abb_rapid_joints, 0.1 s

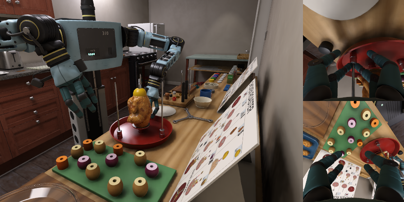R joints 81 76 -76 115 96 -74 -107, 463 -257 1014, 21 31 -93, -83 56 -1, 52, tips 18 -34 131, 19 34 131, -19 34 131, -19 -34 131. L joints 73 55 -103 124 76 -50 -113, 342 78 845, -1 -43 -90, 100 -4 1, 60, tips 18 38 131, 19 -38 132, -19 -10 130, -19 10 130. Torso joints 710. Base. Camera 929 -463 1197, -66 67 -34, 71 70 -2
T_ROB_R: MoveAbsJ [80.9,75.8,-76.4,115.5,96.1,-74.0,-107.3], vmax, fine, tool0;
T_ROB_R: g_MoveTo 51.5;
T_ROB_R: Set_thumb [18.4,-34.0,131.2];
T_ROB_R: Set_index [18.6,33.8,130.9];
T_ROB_R: Set_middle [-18.6,34.0,130.8];
T_ROB_R: Set_ring [-18.6,-34.3,131.1];
T_ROB_L: MoveAbsJ [73.4,54.6,-103.4,124.2,75.9,-49.8,-113.2], vmax, fine, tool0;
T_ROB_L: g_MoveTo 59.7;
T_ROB_L: Set_thumb [18.3,38.3,131.4];
T_ROB_L: Set_index [18.6,-37.6,131.6];
T_ROB_L: Set_middle [-18.6,-10.1,130.4];
T_ROB_L: Set_ring [-18.6,9.6,130.1];
Set_torso [709.8];
Set_base [0.0,0.0,0.0];

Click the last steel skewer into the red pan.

T_ROB_R: MoveAbsJ [81.1,75.6,-76.3,115.3,96.2,-74.3,-107.3], vmax, fine, tool0;
T_ROB_R: g_MoveTo 51.8;
T_ROB_R: Set_thumb [18.4,-34.7,131.3];
T_ROB_R: Set_index [18.6,33.4,130.4];
T_ROB_R: Set_middle [-18.6,33.7,130.8];
T_ROB_R: Set_ring [-18.6,-33.9,131.1];
T_ROB_L: MoveAbsJ [73.9,53.9,-103.3,124.4,75.6,-51.4,-111.9], vmax, fine, tool0;
T_ROB_L: g_MoveTo 60.0;
T_ROB_L: Set_thumb [18.3,38.8,131.5];
T_ROB_L: Set_index [18.6,-37.1,131.6];
T_ROB_L: Set_middle [-18.6,-8.8,131.5];
T_ROB_L: Set_ring [-18.6,6.5,130.1];
Set_torso [708.9];
Set_base [0.0,-0.1,0.0];
